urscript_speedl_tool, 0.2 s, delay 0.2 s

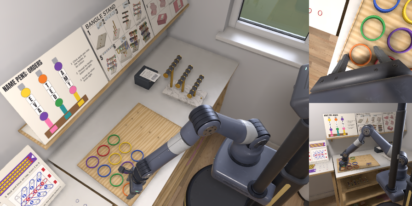R -120 1257 503, -38 92 -3, -8 0 100, 79. Base. Camera 2078, 0 77 64, 100 0 0

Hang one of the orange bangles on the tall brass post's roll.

speedl(in_tool([-0.001, -0.001, 0.001, 0.00, 0.00, 0.00]), a=5)
rq_move(115)
set_base([0.000, 0.000, 0.00])
